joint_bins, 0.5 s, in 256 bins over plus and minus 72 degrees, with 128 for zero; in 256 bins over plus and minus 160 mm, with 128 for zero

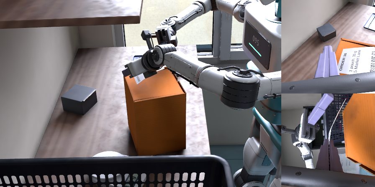R joints 46 81 -57 119 -9 35 6, 439 -141 330, 32 94 -8, -21 -1 -98, 0. L joints 103 22 -99 91 -89 32 14, 571 -117 320, 40 -72 -57, -87 -49 1, 0. Torso joints 399. Base. Camera 693 1160 1045, -11 -84 -54, -98 17 -6

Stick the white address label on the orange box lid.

125 128 128 128 130 128 124 0 129 129 126 134 121 126 137 0 128 128 128 128
